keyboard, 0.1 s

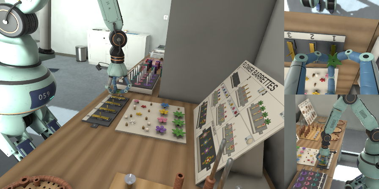R -94 339 764, 1 100 0, 63 -1 77, 28, tips 0 -17 132, 22 11 133, -22 12 132. Base. Camera 383, 3 41 91, 100 -8 0

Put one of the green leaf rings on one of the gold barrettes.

> f2 s1 x15
